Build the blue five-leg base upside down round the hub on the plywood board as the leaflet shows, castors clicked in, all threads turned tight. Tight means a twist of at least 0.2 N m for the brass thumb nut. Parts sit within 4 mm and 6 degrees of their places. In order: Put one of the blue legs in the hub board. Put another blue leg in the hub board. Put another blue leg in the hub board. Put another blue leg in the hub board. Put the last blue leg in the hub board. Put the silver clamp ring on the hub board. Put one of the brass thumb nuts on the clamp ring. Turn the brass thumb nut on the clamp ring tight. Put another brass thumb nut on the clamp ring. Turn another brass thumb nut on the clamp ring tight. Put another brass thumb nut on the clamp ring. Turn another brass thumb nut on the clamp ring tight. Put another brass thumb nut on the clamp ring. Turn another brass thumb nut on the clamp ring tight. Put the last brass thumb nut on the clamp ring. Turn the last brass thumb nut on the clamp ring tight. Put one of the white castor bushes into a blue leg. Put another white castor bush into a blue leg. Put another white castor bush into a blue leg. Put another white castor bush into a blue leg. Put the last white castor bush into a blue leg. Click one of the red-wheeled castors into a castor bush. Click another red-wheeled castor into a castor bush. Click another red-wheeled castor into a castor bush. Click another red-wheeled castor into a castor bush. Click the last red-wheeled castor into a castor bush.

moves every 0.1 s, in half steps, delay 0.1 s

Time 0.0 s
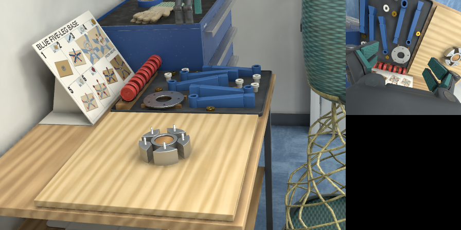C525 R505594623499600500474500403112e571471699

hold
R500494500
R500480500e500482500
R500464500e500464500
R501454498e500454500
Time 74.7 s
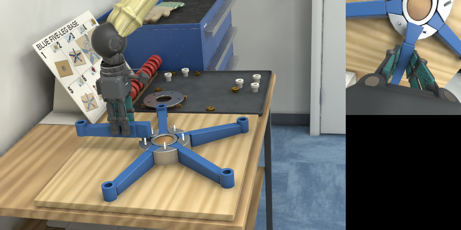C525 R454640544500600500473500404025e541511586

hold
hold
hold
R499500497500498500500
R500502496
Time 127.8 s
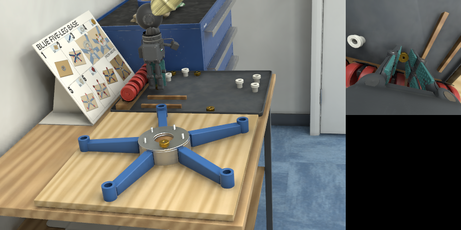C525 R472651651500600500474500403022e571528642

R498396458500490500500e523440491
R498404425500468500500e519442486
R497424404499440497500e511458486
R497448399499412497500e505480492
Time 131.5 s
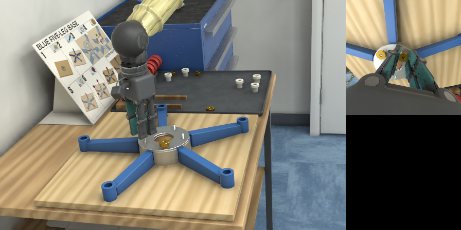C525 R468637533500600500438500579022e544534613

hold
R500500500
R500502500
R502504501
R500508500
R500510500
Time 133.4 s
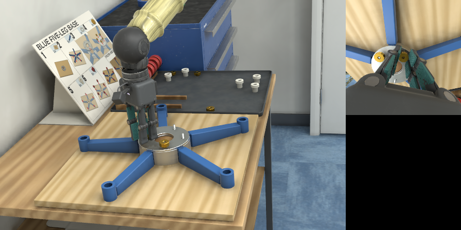C525 R468640532500600500441500581022e543535613

R501498503501604498500
R501498503501606498500
R501498503503608499500e500470481
R501498503503610499500
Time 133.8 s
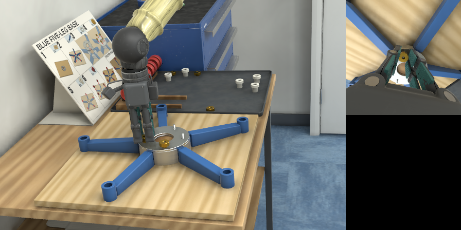C525 R468641532500600499513501599022e543530610

R500498504503610499500
R500498504503608499500e502464475
R501498503503608499500e501448458
R501498506503612499500e501434439
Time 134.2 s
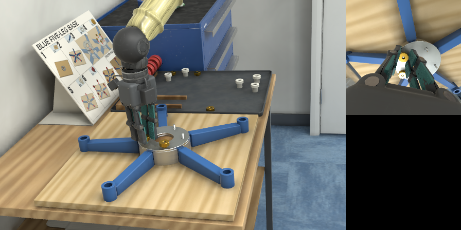C525 R468641532500600499581501559022e543524605

R500498504503614499500
R500498504504614498500
R501498506504614498500e500454443
R501498506503616499500
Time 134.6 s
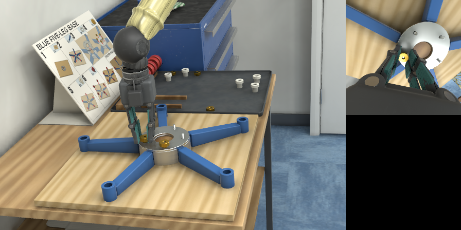C525 R468641532500600498598500479022e543512594

R500498507503618499500
R498496506504620498500e503458428
R498496506504620498500
R498496506503620499500
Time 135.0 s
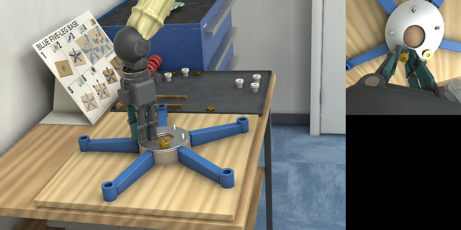C525 R468641532500600499547499412022e544503581

R498496506504620500500e506464416
R498496506504620500500
R498496506503620499500
R497496508503610499500
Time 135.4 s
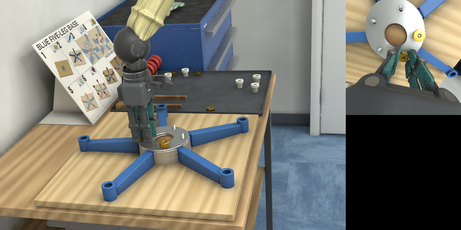C525 R468641532500600499461499408022e544496564

R497494508504598500500e507486433
R497494508504598500500e507490440
R497494508503608499500e507490429
R497494508503616499500e507492417
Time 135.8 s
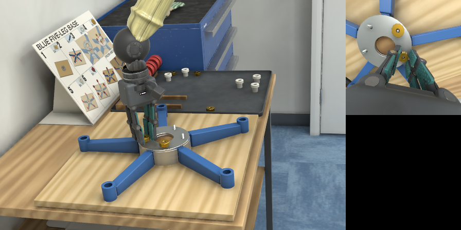C525 R468641532500600499408500460022e545494551

R497494508504620500500e509496411
R497494508504616500500e511500412
R497494508504604500500e509504418
R496494510504596500500e508504432
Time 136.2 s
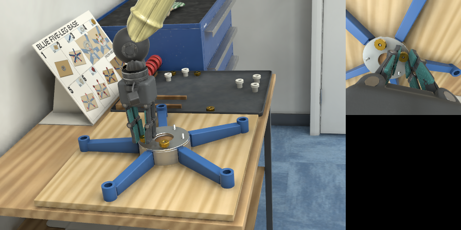C525 R468641532501600498410501543022e546493535

R496494510504592500500e506504457
R496494510504592500500e504502479
R496494510503584502500e504500486
R496494510503552502500
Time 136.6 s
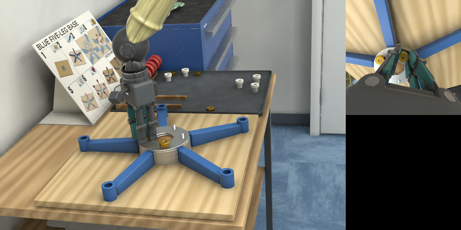C525 R468641532501600499457501590022e547494527

hold
hold
R502500501500500500500
hold
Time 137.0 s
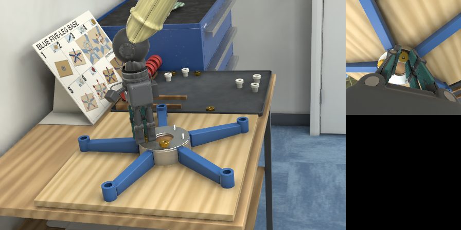C525 R468641532501600499470501595022e547494525

hold
R501500503
hold
R500500500
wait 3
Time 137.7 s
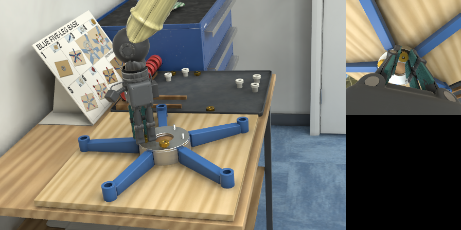C525 R468641532501600499470501595022e547494525

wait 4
R500500500500500500510
R500500500500500500509
hold
hold
R500498500500492500500
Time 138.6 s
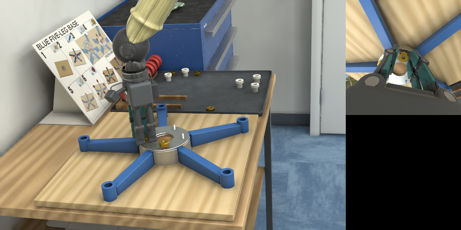C525 R468642532501600499470501595031e547494525

R498496503502452501500
R498496506502408501500
R498496506500386500500e492492580
R501498503500382500500
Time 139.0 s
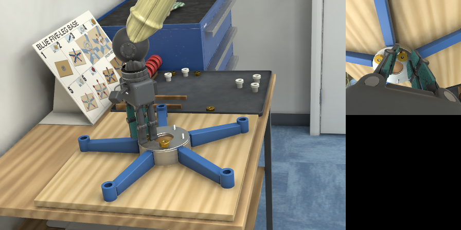C525 R468641532500600500439500579031e547493531

R500500500500382500500
R500500500500382500500e492506585
R500500500498384499500
R502502501499384497500
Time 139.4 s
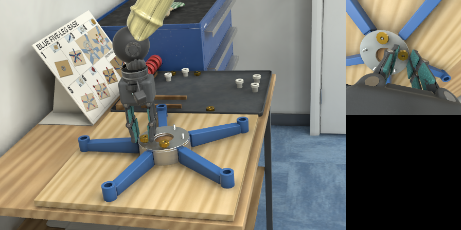C525 R468641532500600501400500502031e545493548

R501502498500382500500e494520581
R500500496500382500500
R503500499498384499500
R502500501498384499500e495532582
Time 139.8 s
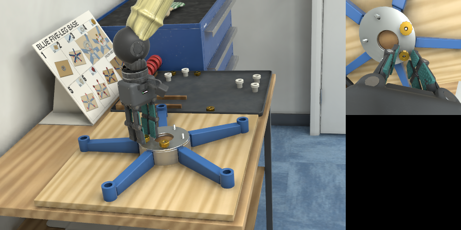C525 R468641532500600501435500424031e544497565

R500502500500382500500
R501502498500382500500e496540573
R502500497498382499500
R500500500498384499500
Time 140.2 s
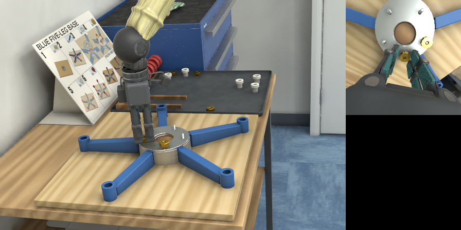C525 R468641533500600500518501402031e544504582

R500502500500386500500e497542557
R501500498500386500500
R501500498498390499500
R501500498498392499500e500542545
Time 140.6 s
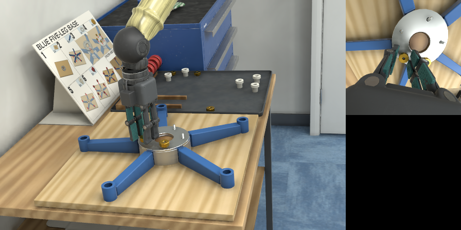C525 R468641533500600500587500450031e543513595

R501500498499392502500
R500502500499394502500
R501500498498394499500e500538531
R501500498498392499500
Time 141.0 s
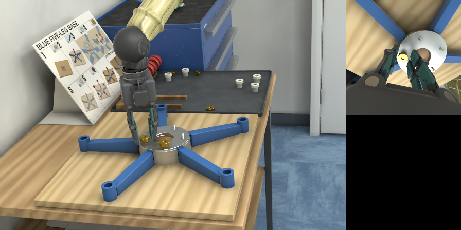C525 R468641533500600500596501528031e543521603

R500500500500392500500e500534526
R500500500500394500500
R501500498499394502500e499532521
R501502498497392501500
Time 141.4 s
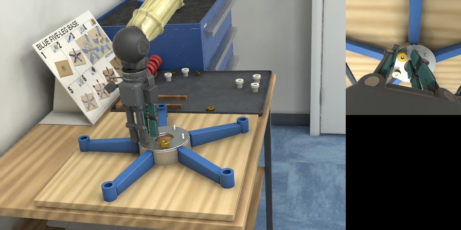C525 R468641533500600500546500589031e543529608

R500502500498392499500e502530520
R501500498500396500500
R499498497500398500500e502524515
R501498498500424500500
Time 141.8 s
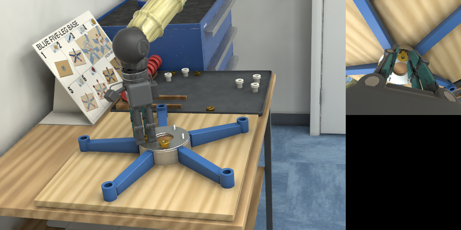C525 R468641533500600500469500595031e543535612

R500502500500464500500
hold
hold
R500498500500502500469
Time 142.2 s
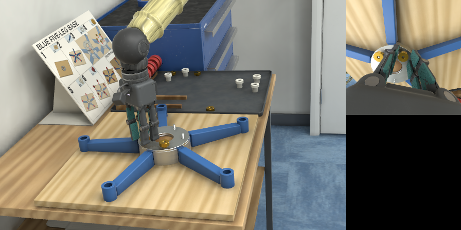C525 R468641533501600500438500578031e543537613

hold
hold
hold
hold
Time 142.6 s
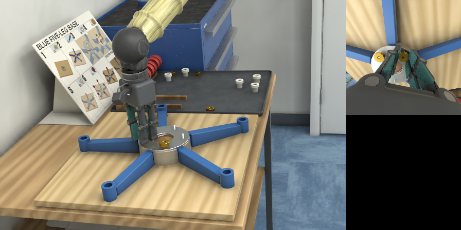C525 R468641532501600500438500579023e543537613

R502500501500526500500
R502500501500568500500e500486493
R502500501500596500500
R502500501501606498500e500476486
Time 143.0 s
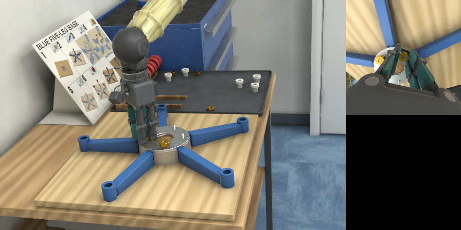C525 R468641532500600500458500591023e543536613

R502500501503608499500e500476486
R502500501503608499500
R501500503503608499500e499468478
R501500503503608499500
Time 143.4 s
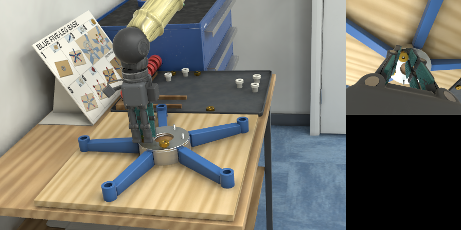C525 R468641532500600499535501594023e543530609

R501500503503610499500e499468476
R501500503503610499500e499458464
R501500503503608499500e500436441
R500500504503610499500
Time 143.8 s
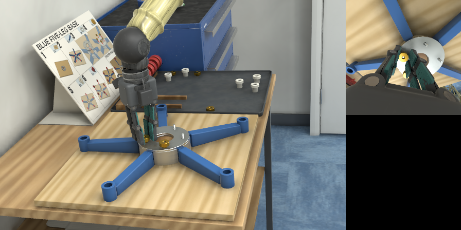C525 R468641532500600499592501540023e543523604

R500498504503612499500
R500498504504614498500
R500498504504614498500e500456443
R500498504503616499500
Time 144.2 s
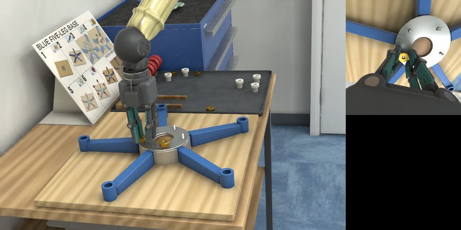C525 R468641532499600498591500460023e543511592

R500498504503618499500
R500498504503620499500e503460428
R500498504503620499500
R498496506503620499500
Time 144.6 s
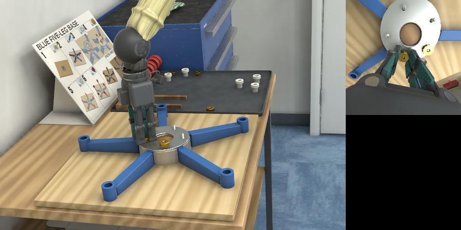C525 R468641532500600499528499404023e543503579

R498496506503620499500
R498496506503620499500e506472416
R498496506504620500500
R498496506504614500500e507480414
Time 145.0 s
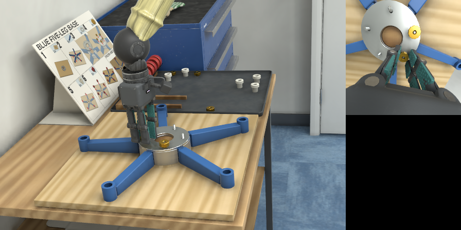C525 R468641532500600499443499418023e544496563

R498496506504604500500e506488435
R498496506503598499500
R498494506503602499500
R498494506503612499500e508494420
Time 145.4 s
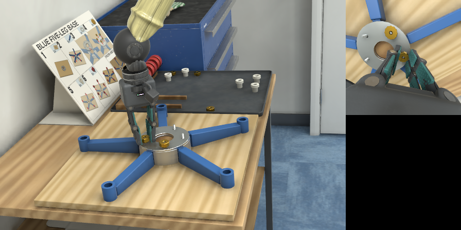C525 R468642532500600499402500482023e545494549

R498494506504618500500
R498494506504618500500
R496494507503612499500e510506421
R496494507502602501500e507504448
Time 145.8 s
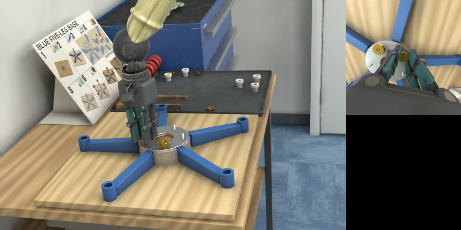C525 R468642532501600499421501562023e546494532

R496494507503586502500e505500477
R496494507503550502500e503498492
R496494507502518501500e502498497
Re502498497
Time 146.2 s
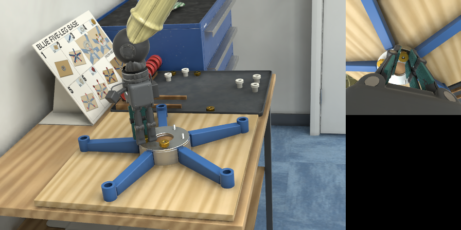C525 R468642532501600499469501595023e547494526

hold
R500500500500500500500
hold
hold
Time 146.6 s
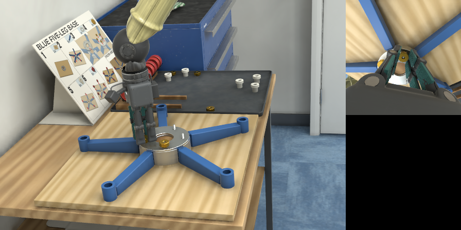C525 R468642532501600499470501595023e547494526

hold
R501500503500500500510
R501500503500500500508
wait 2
R500500500
hold
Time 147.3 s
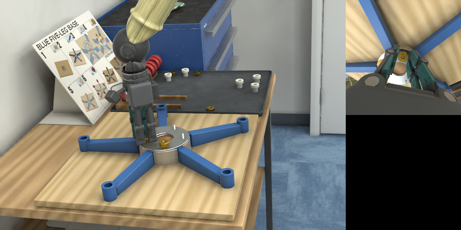C525 R469642532501600499470501595031e547494526

R500498500500494500500
R498496503502456501500
R498496506502412501500
R498498506500388500500e493492578
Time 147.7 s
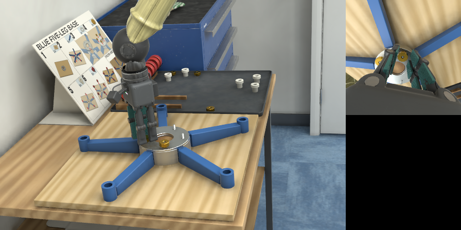C525 R468641532501600500449500586031e547494528

R499498502500382500500
R500500500500382500500
R500500500500382500500e493506586
R500500500498382499500
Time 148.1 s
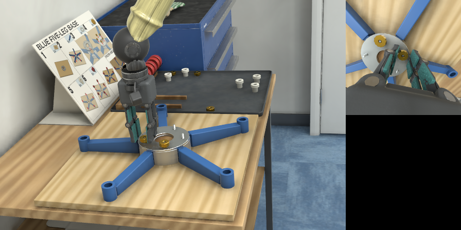C525 R468641533500600501401500516031e546493544

R502502501498384499500
R501500498500384500500e494518581
R502500497500382500500
R501500498498382499500
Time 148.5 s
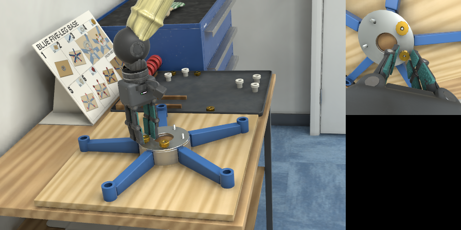C525 R468641533499600501425500433031e544496562

R500502500498382499500
R500502500500382500500e495536575
R501500498500384500500
R503500499500384500500
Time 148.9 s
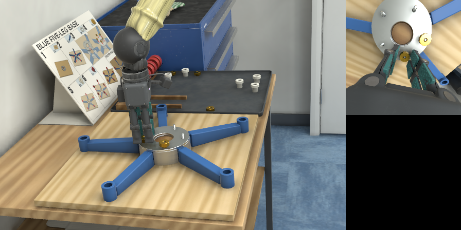C525 R468641533499600500505500400031e544503579

R501500498498382499500e499544566
R501502498498384499500
R500502500500388500500e498544556
R501500498500390500500
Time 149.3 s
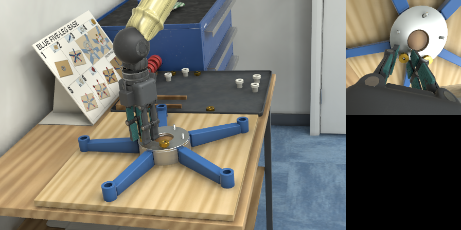C525 R468641533500600500580500439031e543512592

R501500498500392500500
R501500498497392501500e500540538
R500500500498392499500
R500500500500394500500e500538533
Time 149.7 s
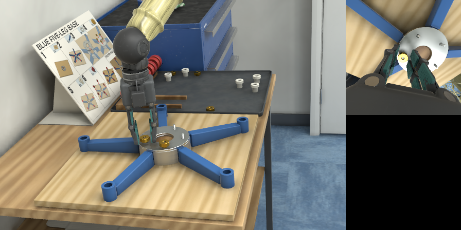C525 R468641533500600499599500517031e543520601

R501500498499394502500
R501502498497394501500
R501500498498392499500e499534521
R501500498500392500500
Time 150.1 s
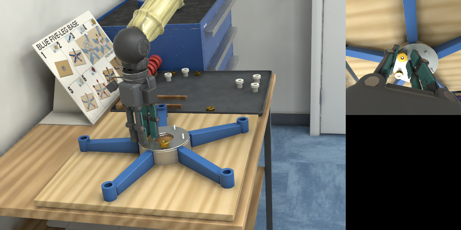C525 R468641533500600499557500582031e543527607

R500502500500394500500e500532519
R500498500499394502500
R501500498500394500500e501528517
R499500497500396500500
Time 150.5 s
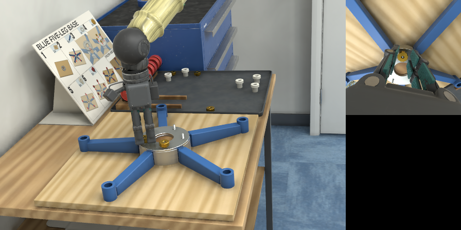C525 R468641533500600500480500598031e543534612

R500502500498420499500
R500500500498462499500
R500498500500490500500
hold
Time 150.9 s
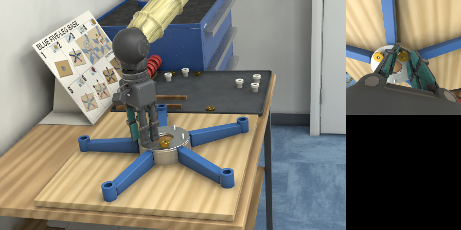C525 R468641533501600500438501579031e543537613

hold
R500500500500502500469
hold
hold
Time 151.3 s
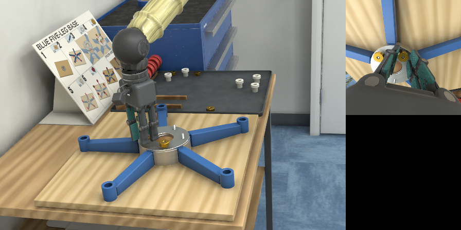C525 R468641533501600500438501579024e543537613

hold
R502500501500524500500e500500500
R502500501502564501500
R501500503502594501500e499482490
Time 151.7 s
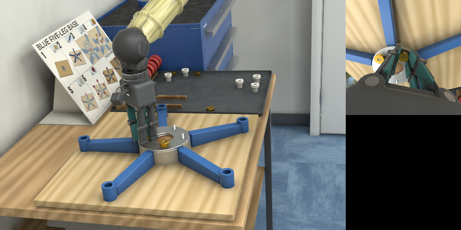C525 R468641532500600500449501586023e543537613

R501500503503604499500
R501500503501606498500e500474486
R501500503503606499500
R501500503503608499500e500470481
